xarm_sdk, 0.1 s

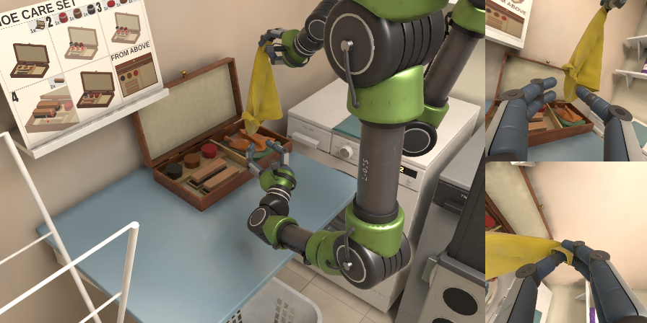R 542 -114 1347, 94 -26 -22, 18 -16 97, 0, tips 0 -3 143, 12 1 147, -12 1 146. L 466 -5 1111, 85 -46 28, -52 -84 19, 29, tips 0 23 145, 12 -23 147, -12 -22 147. Base. Camera -179 808 1815, 53 -61 -59, -75 -66 -1
right.set_servo_cartesian([542.4, -114.3, 1347.2, 102.7, -6.2, 73.4])
right.set_gripper_position(0)
right.move_thumb(0.0, -2.7, 143.0)
right.move_index(11.5, 1.5, 147.5)
right.move_middle(-11.5, 0.9, 145.6)
left.set_servo_cartesian([466.5, -4.5, 1111.2, 34.6, -70.4, 115.4])
left.set_gripper_position(194)
left.move_thumb(0.0, 23.4, 145.2)
left.move_index(11.5, -22.5, 146.9)
left.move_middle(-11.5, -22.4, 146.7)
base.move(0.0, 0.0, 0.0)

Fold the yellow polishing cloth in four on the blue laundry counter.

right.set_servo_cartesian([543.1, -116.7, 1347.3, 102.8, -6.2, 71.4])
right.move_thumb(0.0, 22.5, 126.0)
right.move_index(11.5, -23.5, 131.4)
right.move_middle(-11.5, -21.4, 132.1)
left.set_servo_cartesian([467.1, -17.3, 1115.3, 51.2, -71.0, 100.7])
left.set_gripper_position(196)
left.move_thumb(0.0, 24.1, 145.7)
left.move_index(11.5, -22.5, 147.1)
left.move_middle(-11.5, -22.5, 146.8)
